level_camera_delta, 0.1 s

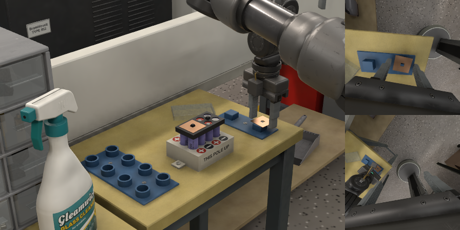R 403 372 1286, 0 100 0, 98 0 19, 110. L 214 650 1230, 0 100 0, 60 0 -80, 58. Camera 681, -1 46 89, 100 2 0

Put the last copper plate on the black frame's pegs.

R500500500 L500500500500500499481
